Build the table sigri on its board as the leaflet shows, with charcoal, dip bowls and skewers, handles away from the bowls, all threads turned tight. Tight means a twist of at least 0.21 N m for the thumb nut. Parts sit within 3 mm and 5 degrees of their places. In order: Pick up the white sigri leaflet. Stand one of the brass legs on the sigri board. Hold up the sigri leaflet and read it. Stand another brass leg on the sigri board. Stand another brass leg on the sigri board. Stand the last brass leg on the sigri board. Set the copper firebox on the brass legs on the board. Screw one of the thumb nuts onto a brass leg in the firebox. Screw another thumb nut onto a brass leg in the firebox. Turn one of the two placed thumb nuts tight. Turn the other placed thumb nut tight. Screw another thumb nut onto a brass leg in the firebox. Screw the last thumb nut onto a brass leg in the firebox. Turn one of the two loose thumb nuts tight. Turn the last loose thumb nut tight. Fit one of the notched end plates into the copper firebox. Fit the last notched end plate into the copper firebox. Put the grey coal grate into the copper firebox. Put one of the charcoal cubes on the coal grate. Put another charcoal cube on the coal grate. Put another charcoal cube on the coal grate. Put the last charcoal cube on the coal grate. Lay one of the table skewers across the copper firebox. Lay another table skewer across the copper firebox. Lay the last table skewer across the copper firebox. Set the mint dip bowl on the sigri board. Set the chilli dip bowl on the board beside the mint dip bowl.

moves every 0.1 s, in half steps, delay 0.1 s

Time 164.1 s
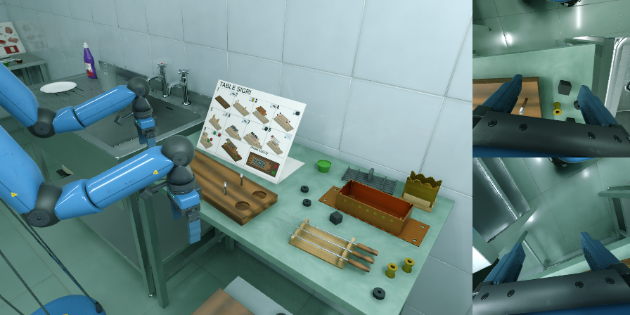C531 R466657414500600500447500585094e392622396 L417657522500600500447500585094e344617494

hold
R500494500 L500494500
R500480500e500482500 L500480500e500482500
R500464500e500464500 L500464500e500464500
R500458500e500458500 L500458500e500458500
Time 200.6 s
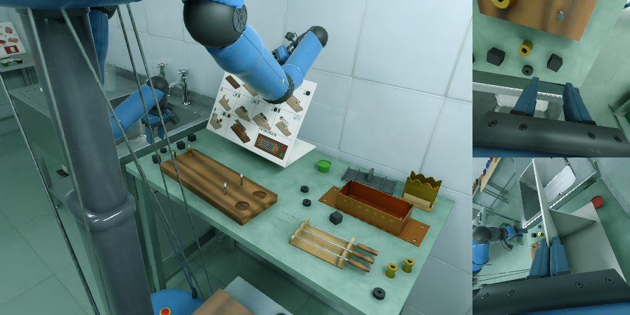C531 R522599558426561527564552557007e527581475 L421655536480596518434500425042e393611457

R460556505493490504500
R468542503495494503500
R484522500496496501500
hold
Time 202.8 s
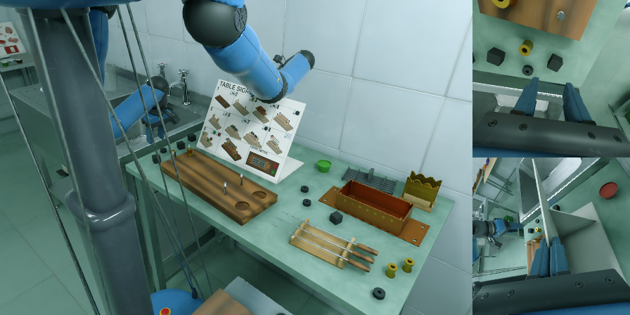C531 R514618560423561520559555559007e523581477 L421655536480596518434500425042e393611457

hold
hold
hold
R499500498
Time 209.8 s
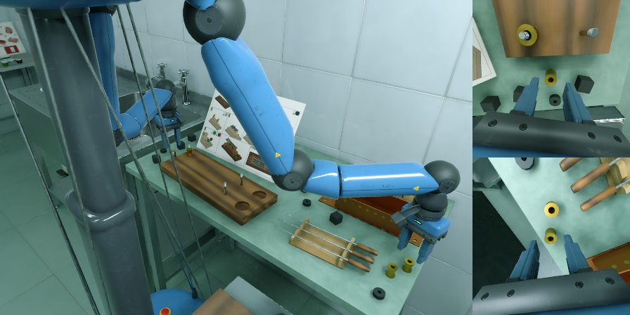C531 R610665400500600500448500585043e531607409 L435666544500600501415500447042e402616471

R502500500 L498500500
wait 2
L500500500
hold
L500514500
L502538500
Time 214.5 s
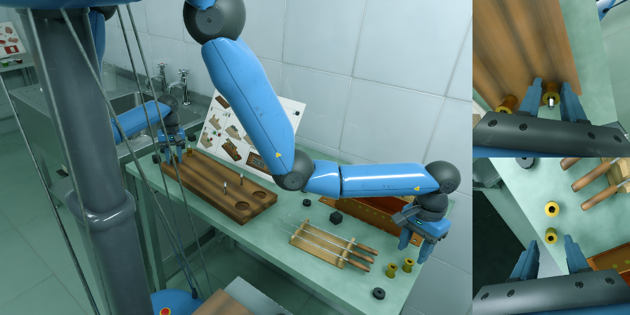C531 R611665400500600500448500585043e531607409 L440671521500600501403500475033e388611460

hold
L500476500
L500454502
L498446516504506501500
L496448534508512502500
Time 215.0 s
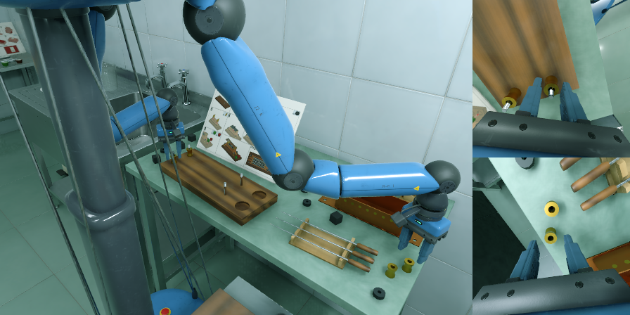C531 R611665400500600500448500585043e531607409 L440664521500600501403500475033e388611460

L492468558510520502500
L490494576514528503500
L492514566512524503500
L495524544508516500500
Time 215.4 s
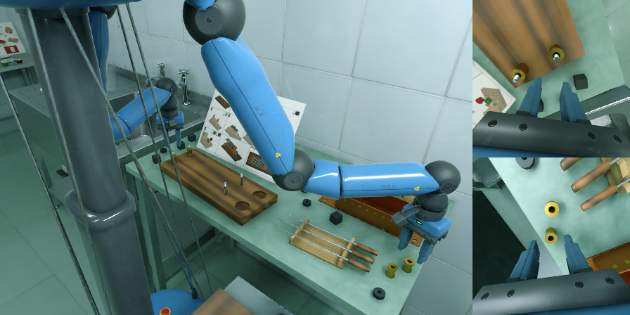C531 R611665400500600500448500585043e531607409 L438659535499600510400500492033e394613463

L497518522506508499500
hold
hold
hold
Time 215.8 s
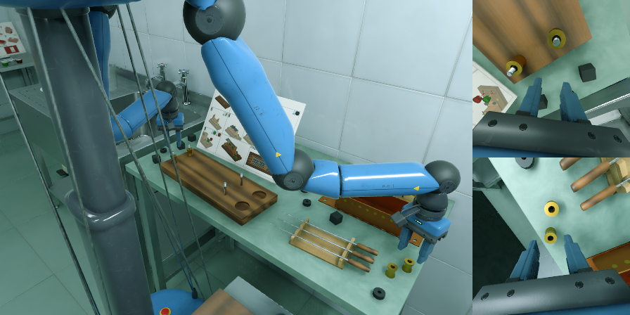C531 R611665400500600500448500585043e531607409 L438662539500599513400500497033e396614464

hold
L500500500
R500504500
R500526500
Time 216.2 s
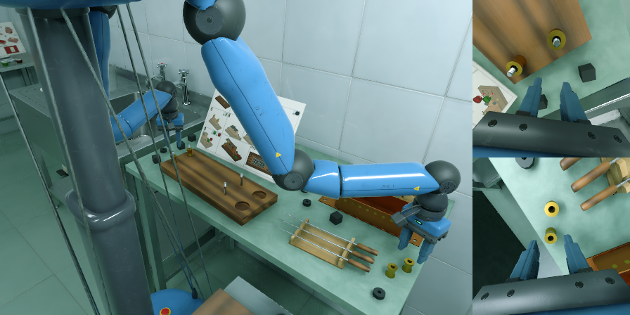C531 R611666400500600500448500585043e531607409 L438662539500599513400500497033e396614464

R502548500
R502554500
R500550500500500500475
R500530500
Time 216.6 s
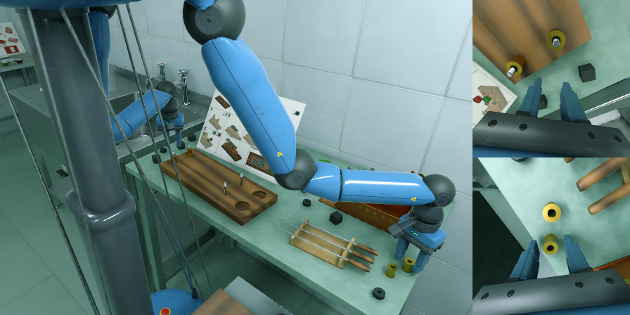C531 R611676400500600500448500585043e532606409 L438662539500599513400500497033e396614464

R502510500
hold
hold
hold
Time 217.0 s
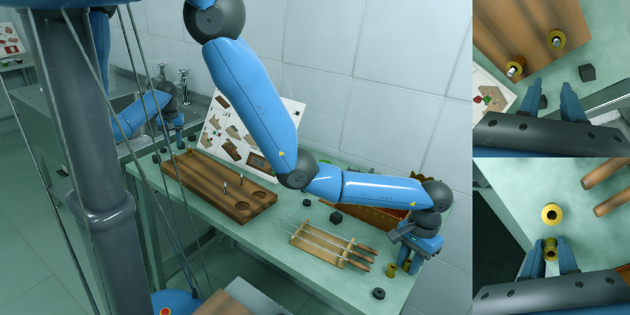C531 R611679401500600500448500585024e533606409 L438662539500599513400500497033e396614464

hold
R500498498500500500494
hold
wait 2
R495468503
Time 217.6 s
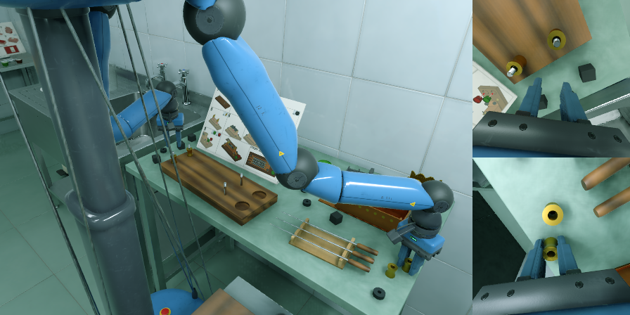C531 R611678400500600500448500585024e533606408 L438662539500599513400500497033e396614464

R488438507
R459440523500504500500
R426458542500510500500
R409474552502512500500
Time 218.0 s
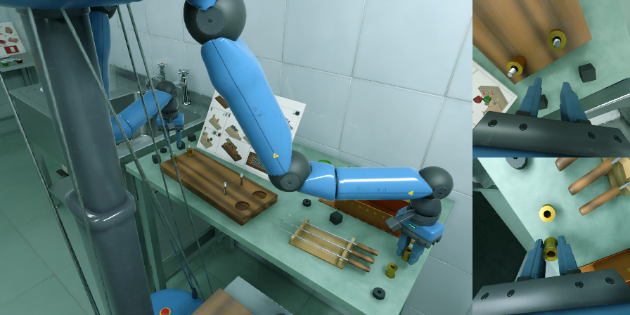C531 R607669403500600500449500586024e527609410 L438662539500599513400500497033e396614464

R407484553501512502500
R407490553500512502500
R407492553500512502500
R407492553501512502500
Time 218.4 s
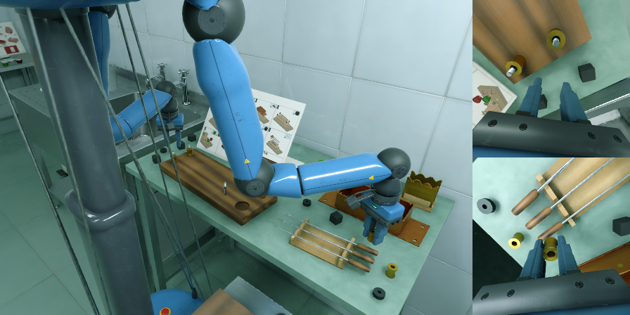C531 R587664414501600500457501590024e507615413 L437662539500599513400500497033e396614464

R407490553501512502500
R406490555502514500500
R404490555502514500500
R405490553500512502500
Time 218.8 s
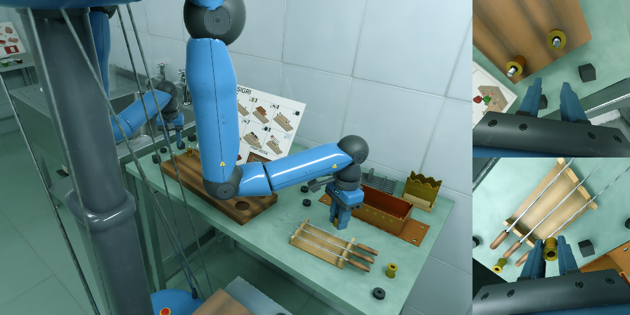C531 R567662426500600500466500594024e489617413 L438662539500599513400500497033e396614464

R407490553500512502500
R407492553502512500500
R407492553502512500500
R407490553501512502500
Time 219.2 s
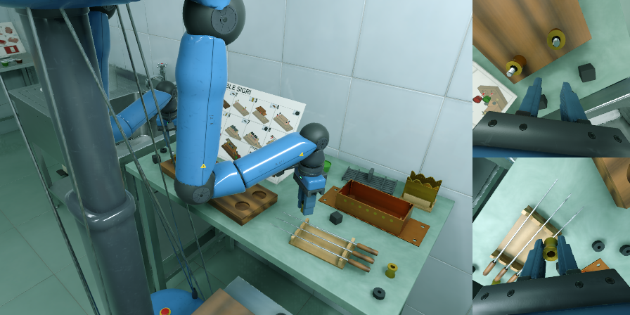C531 R546660438501600499475501597024e474615406 L438662539500599513400500497033e396614464

R407490553501512502500
R407490553501512502500
R407490553501512502500
R407490553502512500500
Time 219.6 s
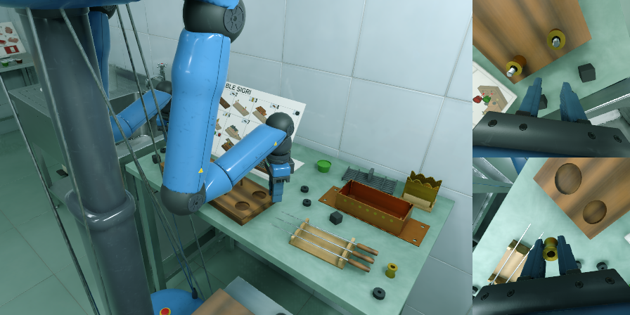C531 R526657450501600499484501599024e471613393 L437662539500599513400500497033e396614464

R407490553501514502500
R407490553501514502500
R409490554501512502500
R416492549500510502500
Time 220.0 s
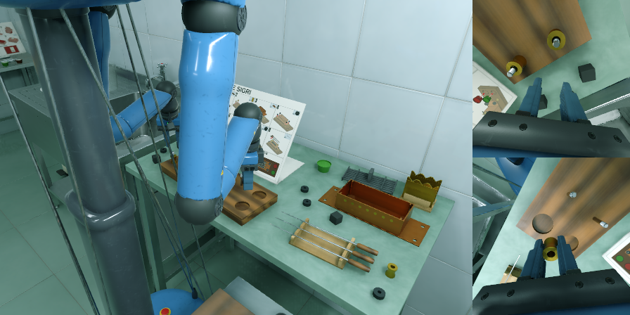C531 R505655462501600500493500600024e481613387 L438662539500599513400500497033e396614464

R426492542500510502500
R455494526
hold
hold
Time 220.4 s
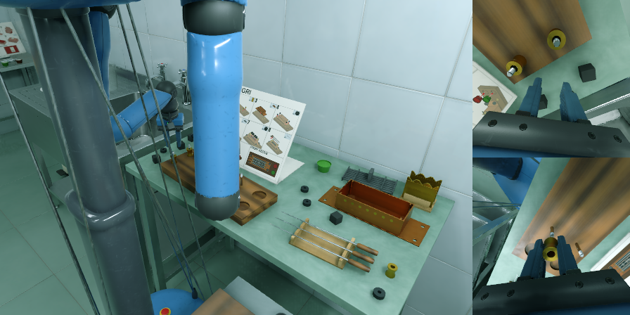C531 R490653470501600500500500600024e489615393 L438662539500599513400500497033e396614464

hold
hold
R500518500
R500532502
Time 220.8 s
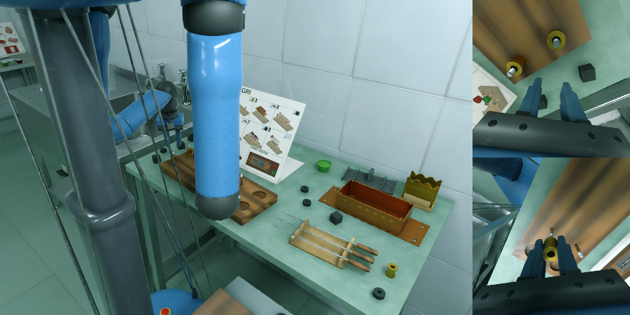C531 R490653470500600500500500600024e489615393 L438662539500599513400500497033e396614464

R500530502
R500526500
R500536498
R500548500
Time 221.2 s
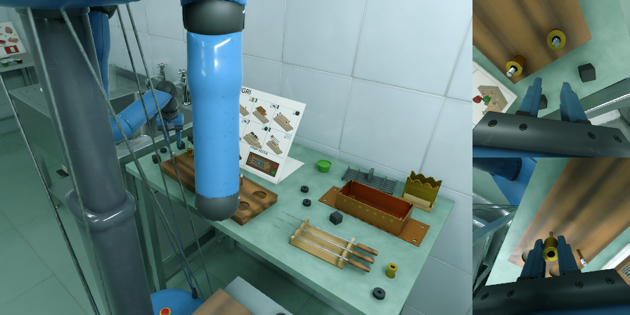C531 R490660471500600500500500600024e489614392 L438662539500599513400500497033e396614464

R500548500
R500538500502500500510
R500520500
R500506500
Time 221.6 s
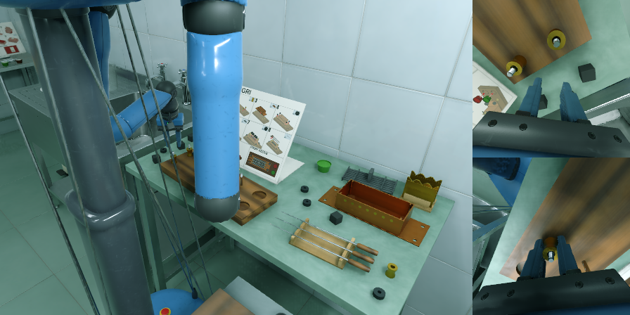C531 R490670471500600500500500600024e489614391 L438662539500599513400500497033e396614464

hold
hold
hold
R500470500
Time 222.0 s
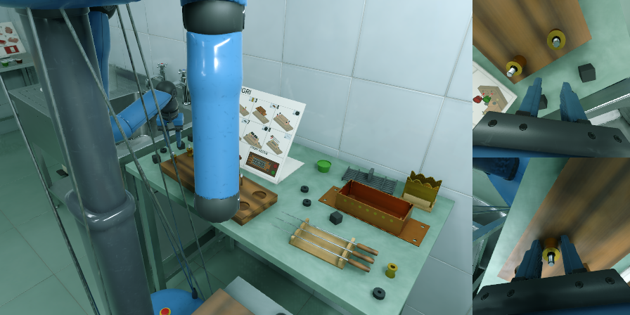C531 R490671471500600500500500600034e489614390 L438662539500599513400500497033e396614464

R505442497
R530440485499504498500
R559450471498508493503
R579468462500512492500
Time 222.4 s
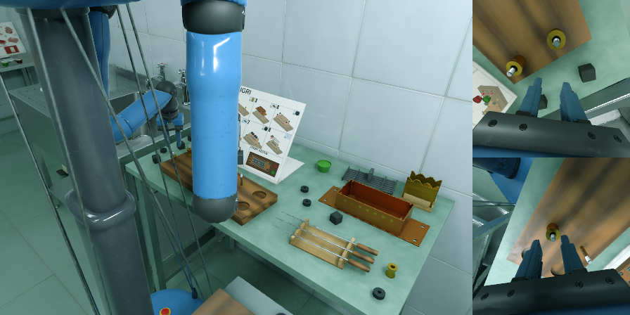C531 R495660468501600500502500600034e488614390 L438662539500599513400500497033e396614464

R593484457500512492500
R597490456498512489500
R599490456497512489500
R598492454497512489500
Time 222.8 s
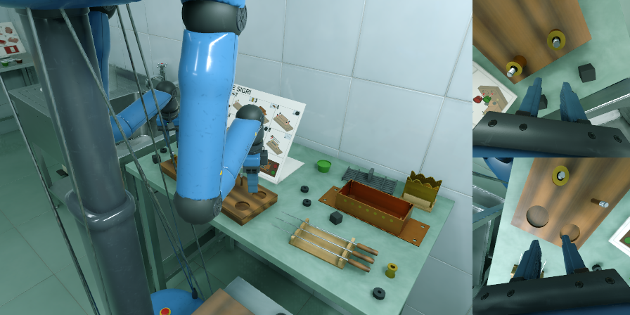C531 R515656459507600500511499599037e479613388 L438662539500599513400500497033e396614464

R598492454497512489503
R598492454497512489500
R600492454497512489500
R600492452497514489500
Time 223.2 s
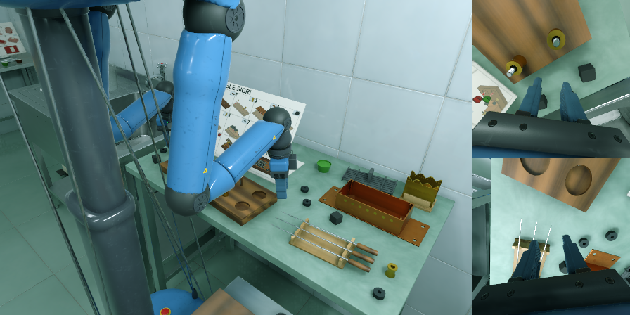C531 R536654449514599497520500598040e473613395 L437662539500599513400500497033e396614464

R598494452497514489500
R593498447496512491500
R591502440496510491503
R586508435498510493500
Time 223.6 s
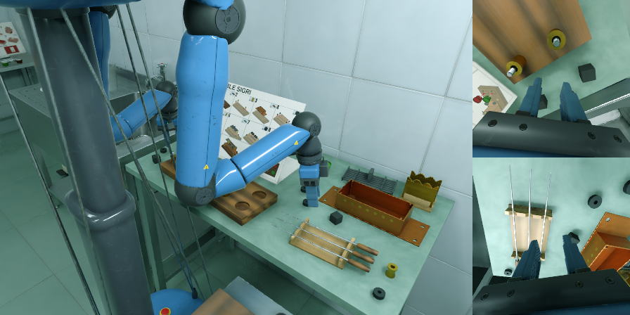C531 R558654438520598494529500596040e476616405 L438662539500599513400500497033e396614464

R581512431497512495500
R576518426497512495500
R572522423499510498500
R570522422499508498500
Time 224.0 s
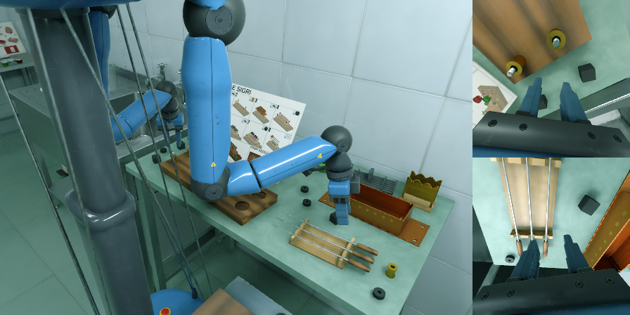C531 R575657422522597491537500593043e484617412 L438662539500599513400500497033e396614464

R568522422499508498500
R568522422499510498500
R568522424499510498500
R560520430499508498500
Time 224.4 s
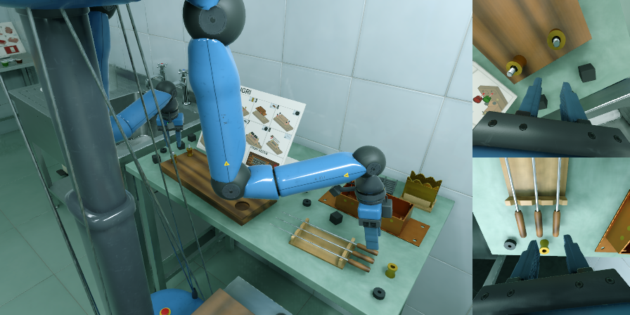C531 R590662405522597490544499590043e496617413 L438662539500599513400500497033e396614464

R551516442499508498500
R528510468
R509502490
R500498498498500500500
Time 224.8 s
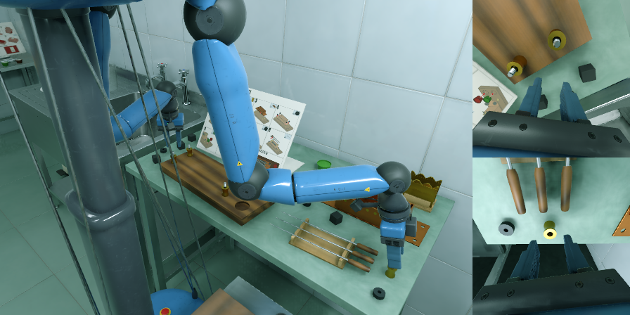C531 R599665396522597489547499588043e506615411 L438662539500599513400500497033e396614464

hold
hold
hold
R500526500
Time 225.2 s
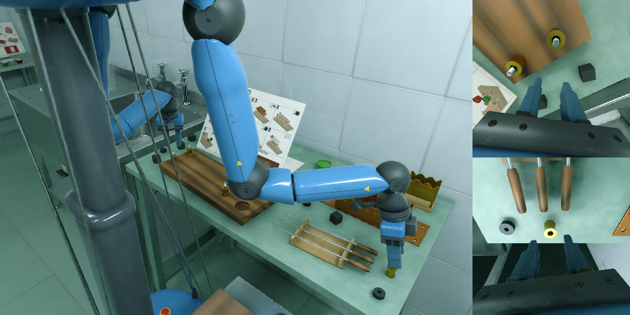C531 R599665396523597488547500588043e506615411 L437662539500599513400500497033e396614464

R502550500
R500554500
R500548502500500500476
R500530502
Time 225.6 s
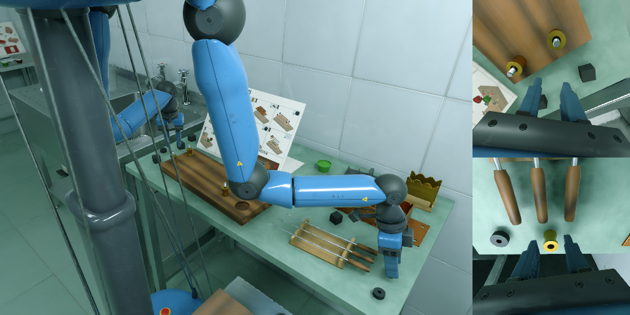C531 R599675396522597488547500588043e506615411 L438662539500599513400500497033e396614464

R500510500
hold
hold
hold
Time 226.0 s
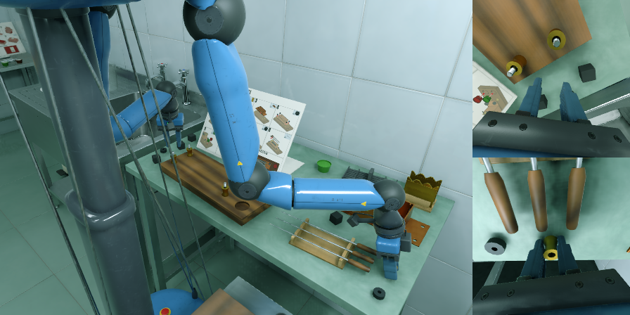C531 R599678396522597488547500588023e507615411 L438662539500599513400500497033e396614464

R500500500500500500494
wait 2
R497468503500498500500
R491438512500492500500
R470436538500476500500
R447450565500458500500
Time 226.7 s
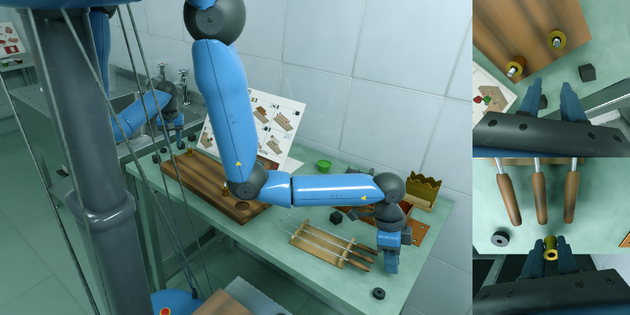C531 R598671397523597489545500589023e505616411 L438662539500599513400500497033e396614464

R435462579498450500500
R435470583498448500500
R434476585500446502500
R434476585500446502500
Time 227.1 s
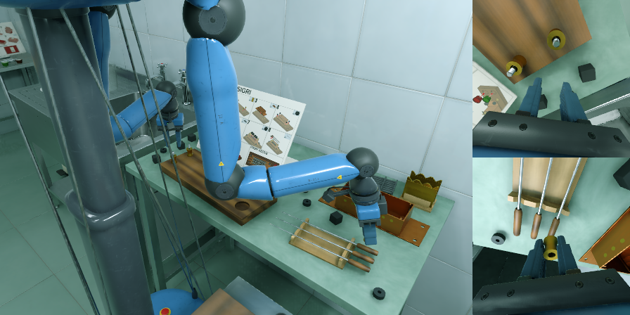C531 R585662413526596496511501599023e491617413 L437662539500599513400500497033e396614464

R434476585500446500500
R432476584500446500500
R428478583500446500500
R426480583500444500500
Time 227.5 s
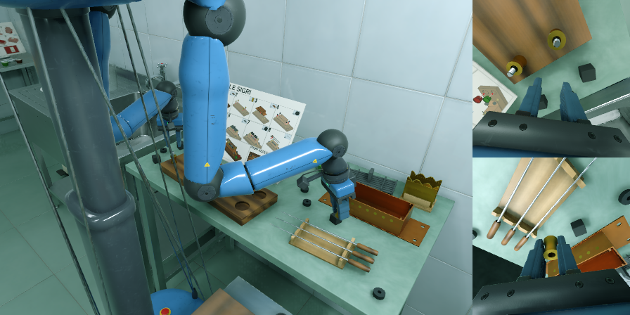C531 R570656432526597505471502596023e479616410 L438662539500599513400500497033e396614464

R425482580500444500500
R421486578501444502500
R414492574501442502500
R411496571502440500500
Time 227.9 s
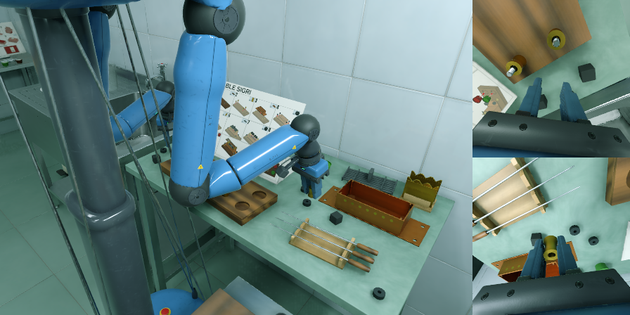C531 R553653449521597515434503575023e473615404 L437662539500599513400500497033e396614464

R409500568501440502500
R408502566501442502500
R408502564501442502500
R406500564501440502500
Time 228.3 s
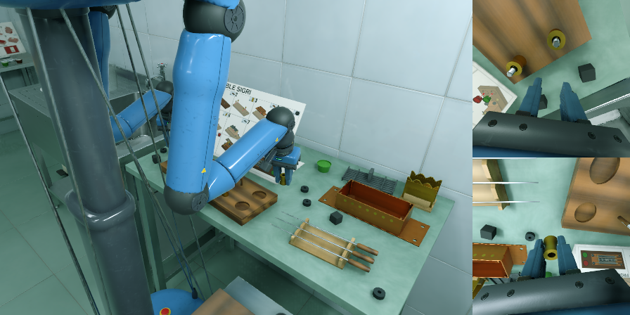C531 R533652464512597522408503539023e472613395 L438662539500599513400500497033e396614464

R406500564501440502500
R409502562501442504500
R416502558501448504500
R431500547501456502500
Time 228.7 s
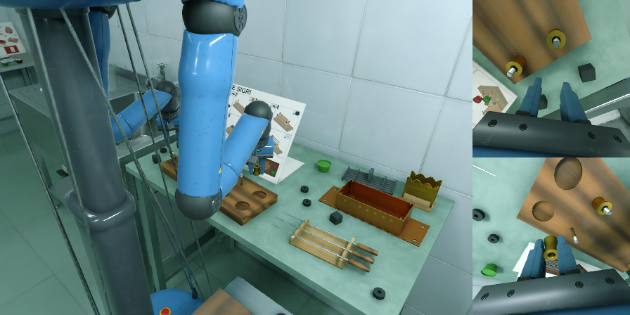C531 R513653478500597525400501495023e480614393 L438662539500599513400500497033e396614464

R460500527501474502500
R485500509
hold
hold
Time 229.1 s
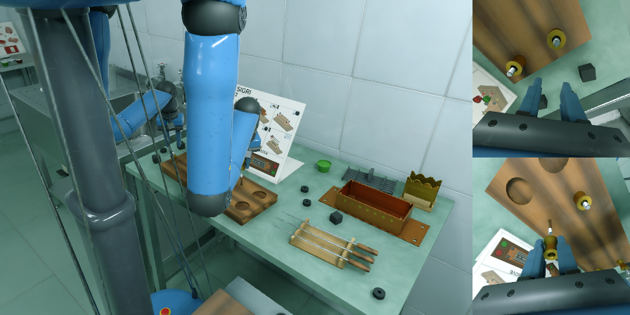C531 R503653485493597525403500475023e484615396 L438662539500599513400500497033e396614464

hold
hold
R501516502
R501530502498498500500
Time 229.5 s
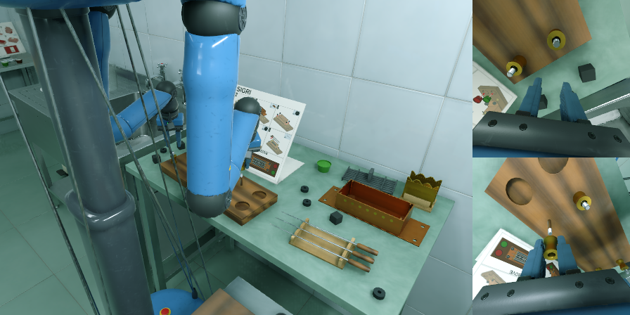C531 R503653484493597525403500475023e484615395 L438662539500599513400500497033e396614464

R500528500
R500524500
R500536500
R500548500
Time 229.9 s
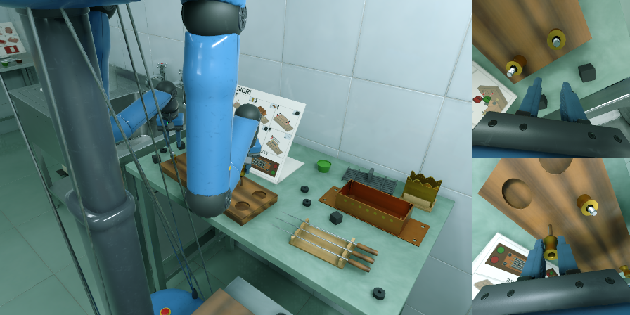C531 R503659485493597524403500474023e484615395 L438662539500599513400500497033e396614464

R500546500
R500540500500502498510
R500522498
hold
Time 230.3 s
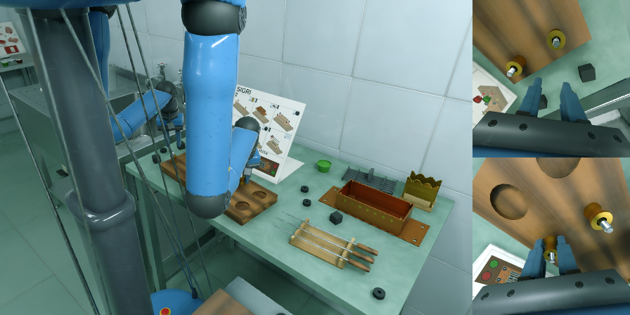C531 R503669485494597524403500474023e484615394 L438662539500599513400500497033e396614464

hold
R500500500
hold
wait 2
R500472500 L509486523498512500500
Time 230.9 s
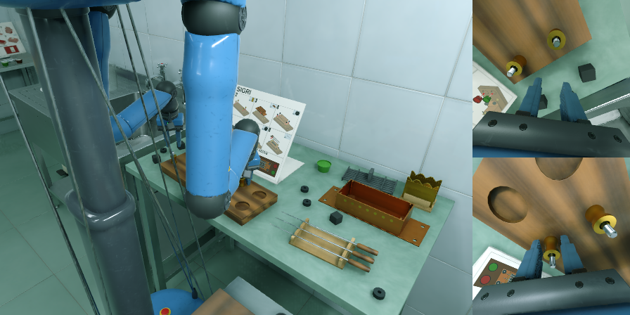C531 R504670485494597524403500475033e484615394 L438662539500599513400500497033e396614464

R500442498 L518470545498524501500
R511434488500510500500 L524462561498530501500
R525440475500522500500 L529458569498534501500
R544460455500538500500 L526460564498534501500
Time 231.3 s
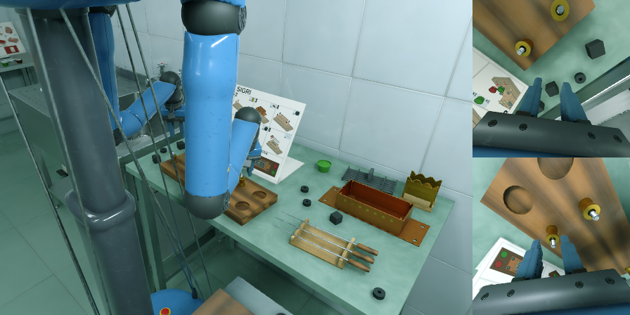C531 R505658483495597525402501480033e483615394 L442656549502599511401500516033e402616473

R561482437500554500497 L520466552498528500500
R567494426500562500500 L512480528500514500500
R570498422500564500500 L502492507500504500500
R572498425500566500500
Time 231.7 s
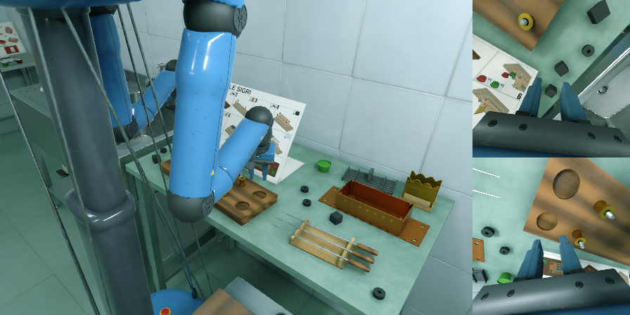C531 R519654469505597525402499521030e475612388 L446650559503599510405500532033e409617485

R574500432498568500500
R580502443499568498500
R586504453499566498500
R591504465498566500500
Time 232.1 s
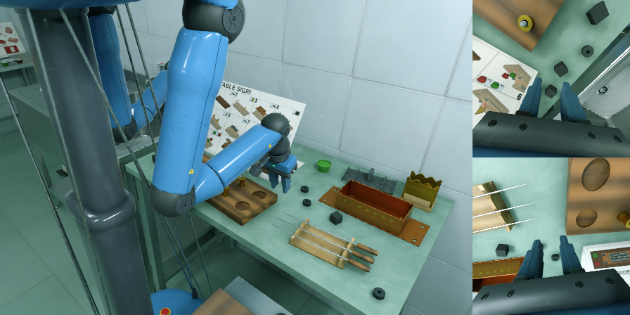C531 R535654455516597520425499566030e465611392 L445650559504599510405500532033e409617485

R594506476498568500500
R596506484499568498500
R599506491499566498500
R598504495500566500500
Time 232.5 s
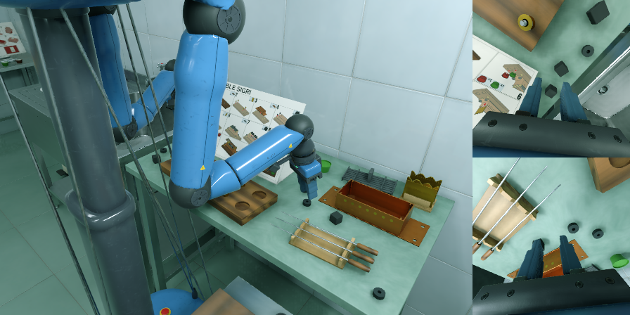C531 R556655450524597509467500595030e473615403 L445650559503599510405500532033e409617485

R596504495500566500500
R596504495498566500500
R596504495498566500500
R594504494500566498500
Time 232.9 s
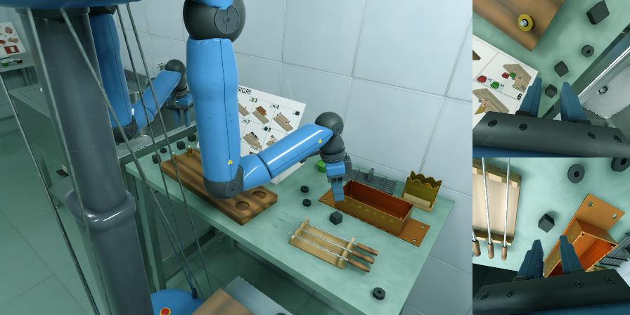C531 R578656449524597495518500598030e492617414 L445650559503599510405500532033e409617485

R590504495500564498500
R578504494500556498500
R563502495500546500500
R535500498500526500500
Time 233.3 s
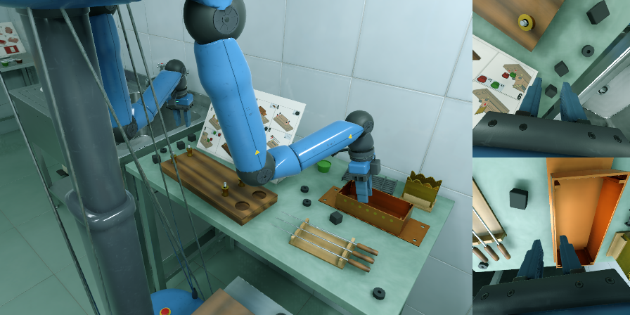C531 R597658447520597485560500580030e511614423 L446650559503599510405500532033e409617485

hold
hold
hold
hold
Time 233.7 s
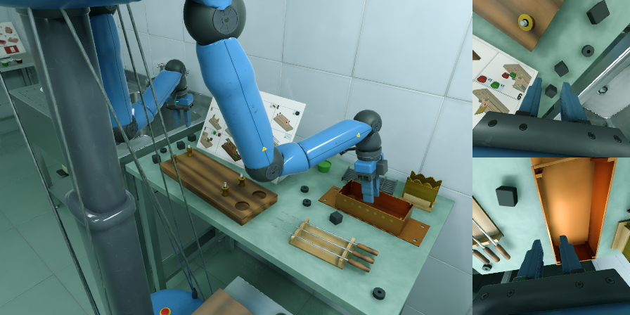C531 R599657447519597483566500575030e516612425 L445650559503599510405500532033e409617485

hold
R502522499
R501544494
R501552496
